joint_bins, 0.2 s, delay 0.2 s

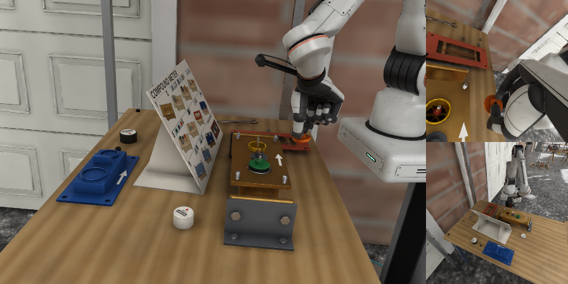R joints -25 10 124 -43 97 134, 369 63 147, 0 0 -100, -67 -74 0, 5, tips 24 47 155, 26 82 156, 9 64 89, -15 61 80, -31 59 72. Torso joints 575. Base. Camera 742 941 516, -13 -91 -40, -99 12 6

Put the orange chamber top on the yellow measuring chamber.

136 142 107 120 134 116 0 128 128 128 128 128 128 128 128 128 128 128 128 128 128 128 128 128 128 128
